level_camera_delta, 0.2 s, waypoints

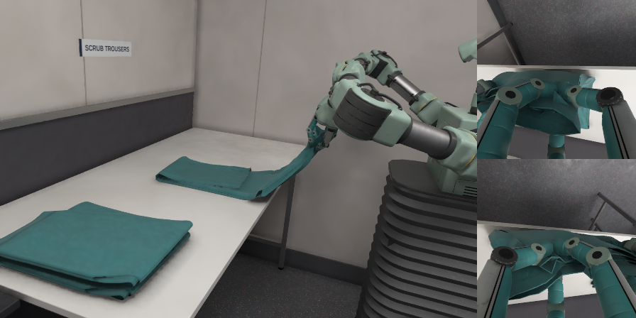R 307 279 1176, -27 95 -17, -54 -30 -78, 4, tips 0 -13 145, 9 -1 145, -8 3 145. L 277 279 1072, -15 93 34, 3 35 -94, 4, tips 0 11 143, 10 -1 142, -7 -5 142. Base. Camera 1299, 3 31 95, 100 -8 0

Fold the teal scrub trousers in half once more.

R500500500500500500534t500528480i462484464m538480463 L499499500500500501521t500477485i469513474m529517474 B500500500
